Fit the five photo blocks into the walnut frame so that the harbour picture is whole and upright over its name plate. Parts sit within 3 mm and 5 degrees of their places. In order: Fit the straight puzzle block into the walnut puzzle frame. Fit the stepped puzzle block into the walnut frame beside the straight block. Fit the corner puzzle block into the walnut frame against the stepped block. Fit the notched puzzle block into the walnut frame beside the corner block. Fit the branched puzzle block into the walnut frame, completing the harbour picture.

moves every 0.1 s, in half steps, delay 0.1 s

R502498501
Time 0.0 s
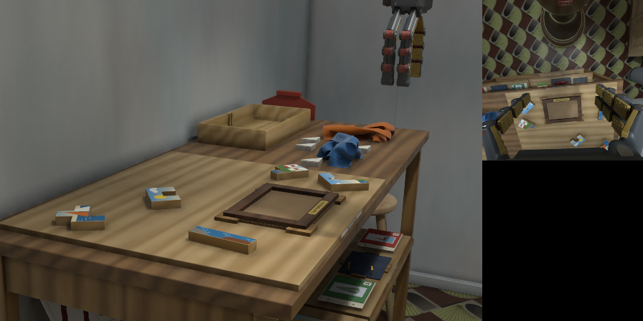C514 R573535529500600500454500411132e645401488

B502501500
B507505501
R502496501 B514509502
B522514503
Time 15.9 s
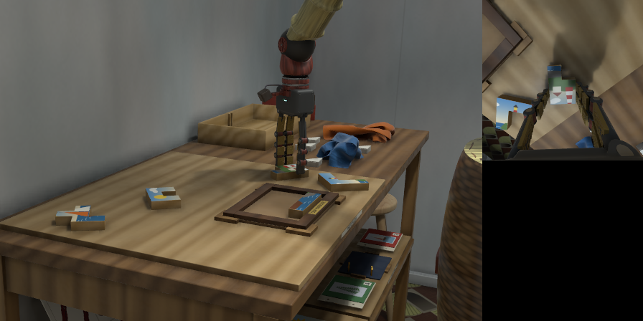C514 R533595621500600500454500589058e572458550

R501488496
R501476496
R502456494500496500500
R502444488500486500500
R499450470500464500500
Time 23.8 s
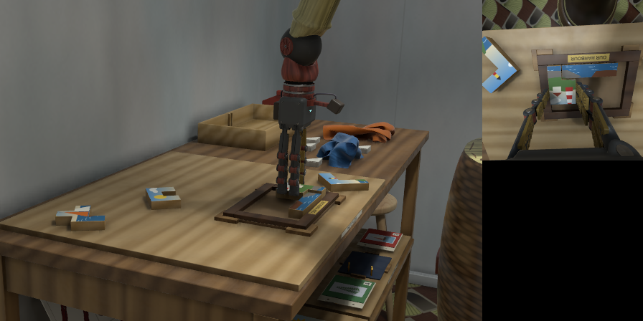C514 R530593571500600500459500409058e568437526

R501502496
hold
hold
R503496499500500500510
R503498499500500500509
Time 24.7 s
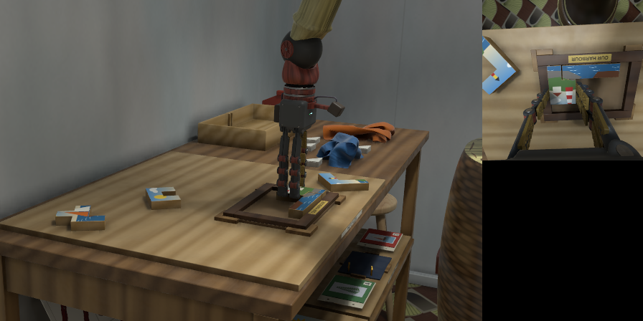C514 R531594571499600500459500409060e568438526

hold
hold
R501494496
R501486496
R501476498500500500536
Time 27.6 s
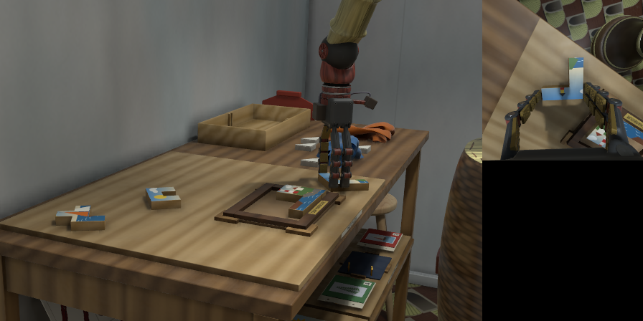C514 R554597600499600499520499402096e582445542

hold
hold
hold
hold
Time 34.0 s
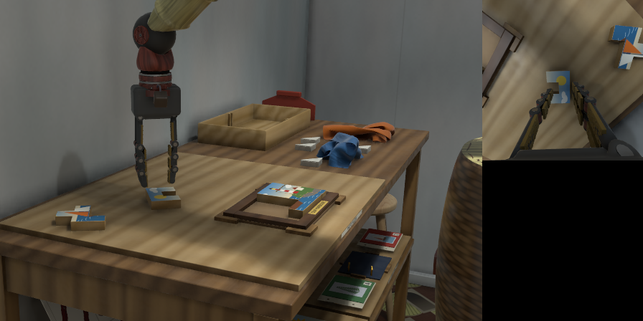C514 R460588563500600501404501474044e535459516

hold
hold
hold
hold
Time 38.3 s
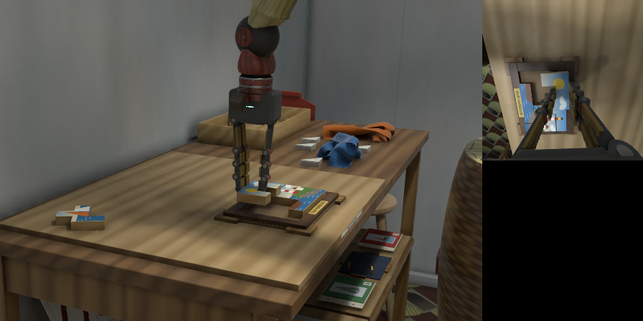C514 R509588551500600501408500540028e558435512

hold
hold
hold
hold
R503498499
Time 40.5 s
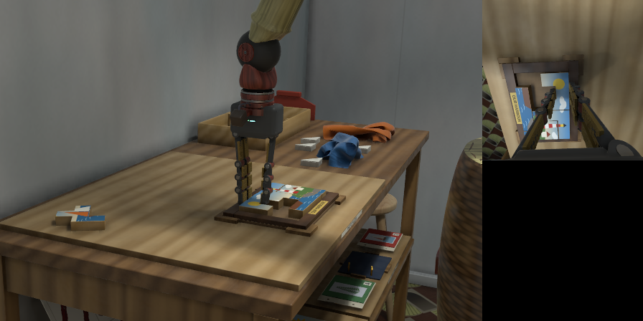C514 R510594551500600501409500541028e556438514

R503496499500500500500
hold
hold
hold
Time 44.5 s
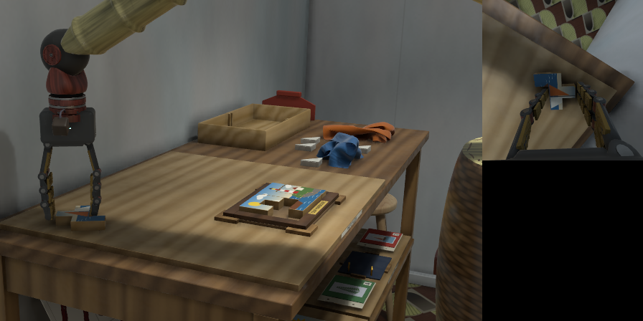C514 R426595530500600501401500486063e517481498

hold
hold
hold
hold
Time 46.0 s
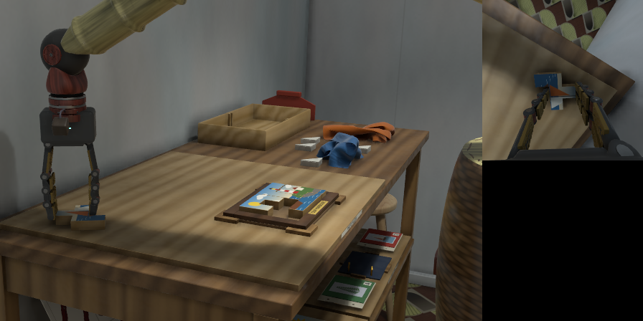C514 R426595530500600501401500486058e517481498

R512456502
R524444503500504500500
R556448509500510500500
R590466515498514499500
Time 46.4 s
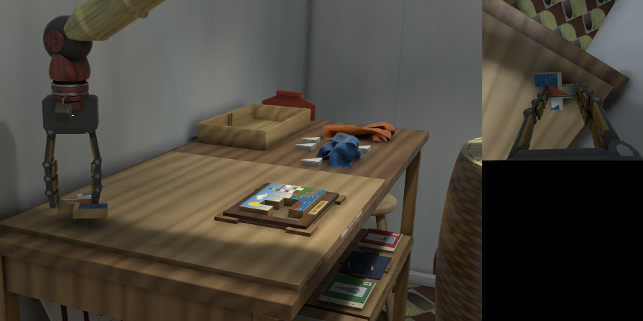C514 R428588531500600501401500488058e519473498

R615482521498518499500
R625492524500520500500
R630496521501522498500
R630496521499522497500
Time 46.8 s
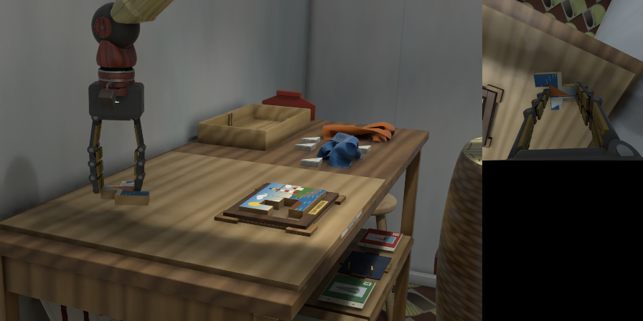C514 R449584535498600501400498500058e531454500

R628496521499522497500
R630498521499522497500
R630498521501522498500
R629498523501522498500
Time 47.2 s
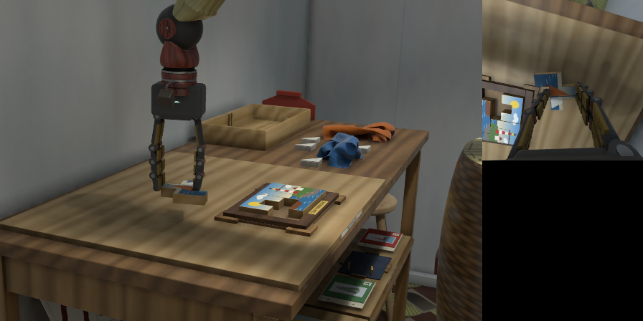C514 R477584539499600501401499516058e544441503

R629500523499522497500
R627504523499522497500
R617510520501520498500
R604512515501518498500
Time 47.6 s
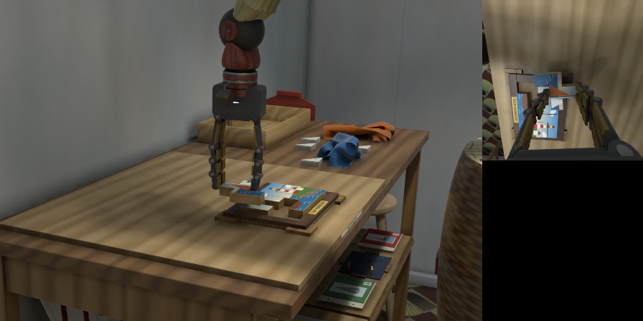C514 R504585544499600501405499532058e557432507

R572508512501512498500
R538504505501506498500
R512500502
R504498499
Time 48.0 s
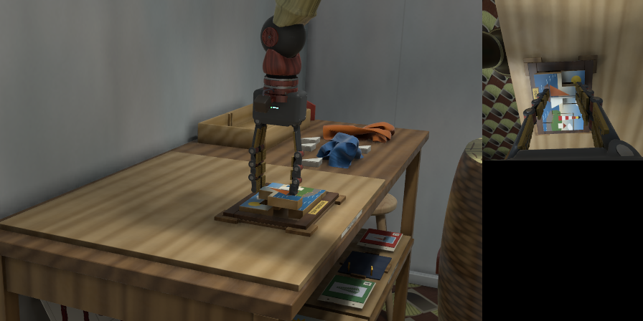C514 R520587547499600501409499541058e564430510

hold
hold
hold
hold
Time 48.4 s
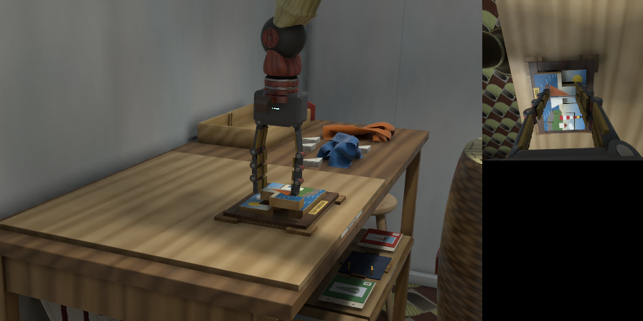C514 R520587547500600501409500541058e564430510

R499498497
hold
hold
hold
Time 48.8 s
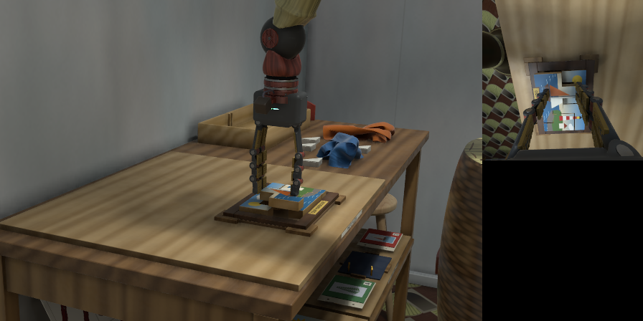C514 R520587547500600501409500541058e564430510

hold
R501500498
R499504497
R501508498
R501508498
R503508499
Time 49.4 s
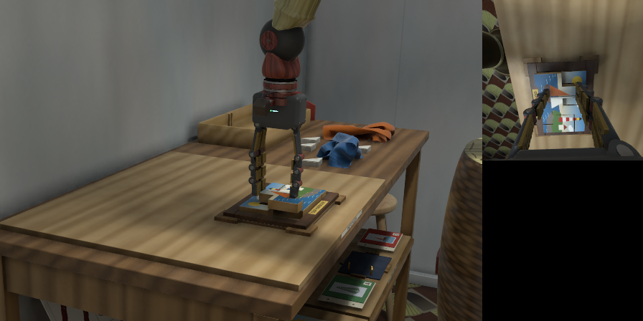C514 R520589547500600501409500541058e563431510

R503506499
R503496499
hold
hold
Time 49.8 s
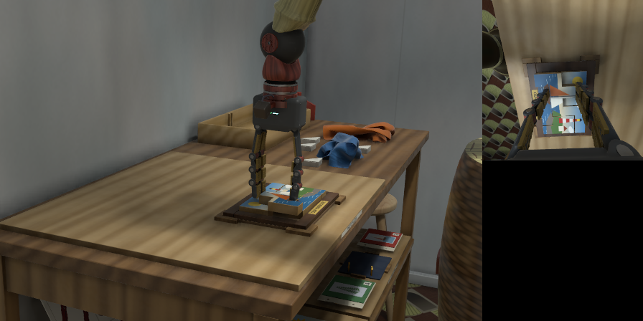C514 R520589546500600501409499541058e563432510

hold
hold
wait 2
R502494501
hold
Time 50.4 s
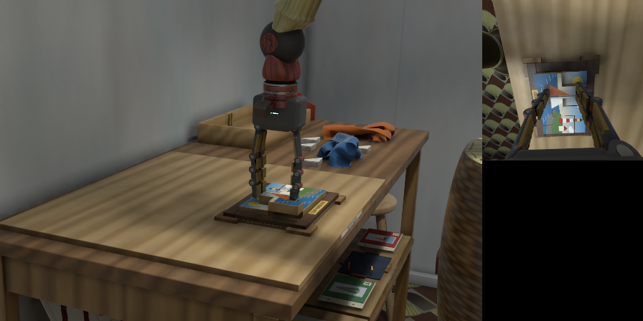C514 R520589546500600501409500541058e563432510

R503494499
R503498499
R503502499
R503504499
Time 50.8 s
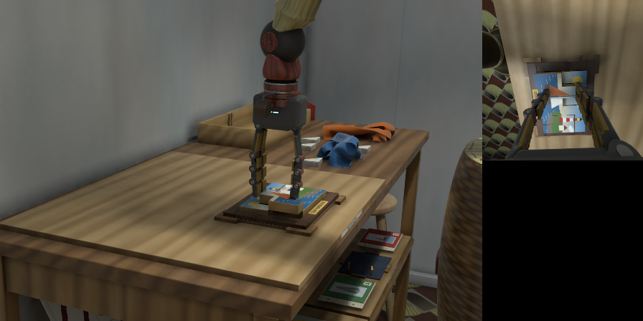C514 R520589547500600501409499541058e563431510

R502504501
R502506501
R503506499
R503506499
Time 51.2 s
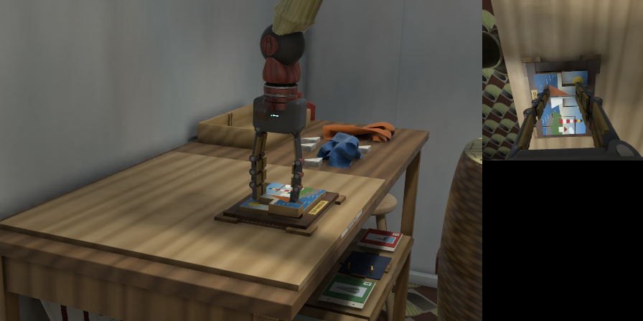C514 R520591547500600501409500541058e562433511

R500504500
R500502500
hold
R503498499
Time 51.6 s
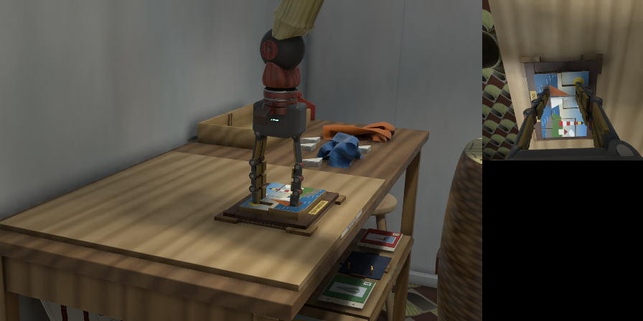C514 R520593547500600501409500541058e562434511

hold
hold
R503498499500500500510
R503498499500500500509
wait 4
R501492498
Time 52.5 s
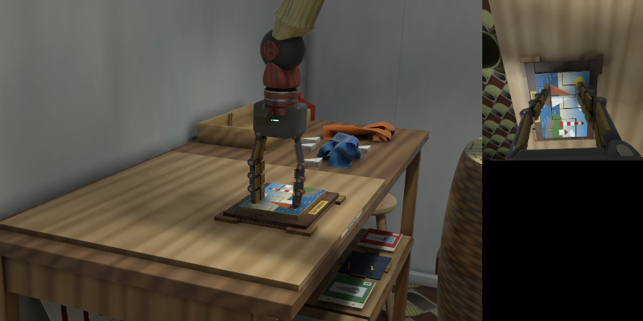C514 R520593547500600501409500541068e562434512

R501484498
R500464500500500500533
R500436500
R502410501
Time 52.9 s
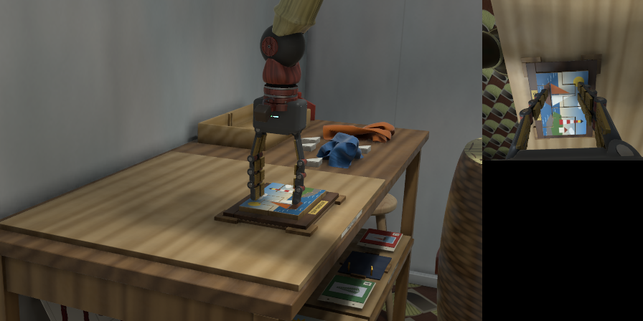C514 R520590547500600501409500541067e563432510

R503394499
R501398498
R501418498
R500446500
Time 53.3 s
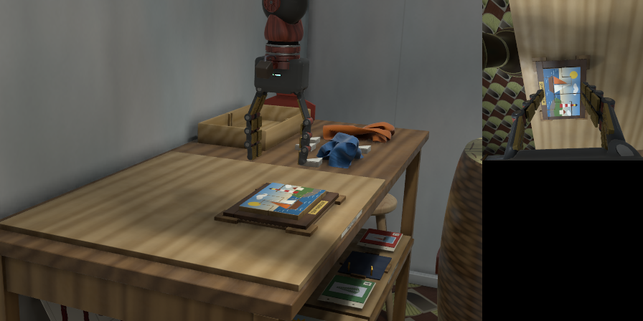C514 R520569547500600501409499541088e572420503

R500474500
R502492501
hold
hold
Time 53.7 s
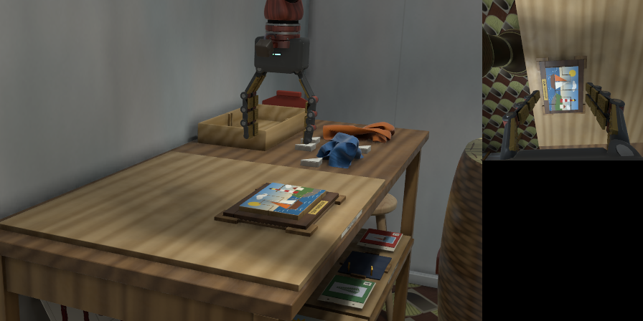C514 R520563547500600501409500541100e575417501

hold
hold
hold
hold
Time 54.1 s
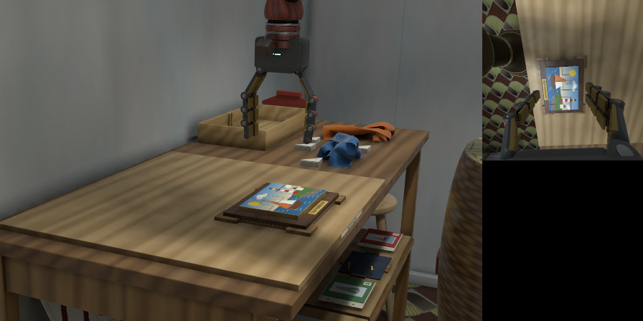C514 R520563547500600501409500541100e575417501

hold
hold
hold
hold
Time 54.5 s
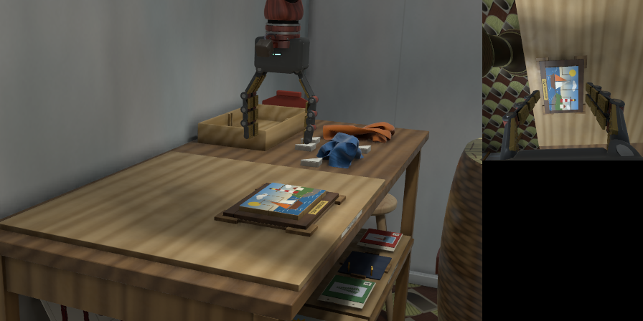C514 R520563547500600501409500541100e575417501

done
